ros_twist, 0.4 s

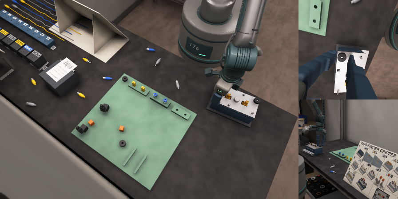R 440 206 95, -13 1 -99, -99 8 13, 33. Base. Camera 948 195 810, -41 -27 -87, -53 85 -1

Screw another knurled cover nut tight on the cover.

twist: {linear: {x: 0.014, y: -0.030, z: -0.015}, angular: {x: 0.01, y: 0.00, z: 2.10}}
gripper: {position: 0.033}
cmd_vel: {linear: {x: 0.000, y: 0.000}, angular: {z: 0.000}}
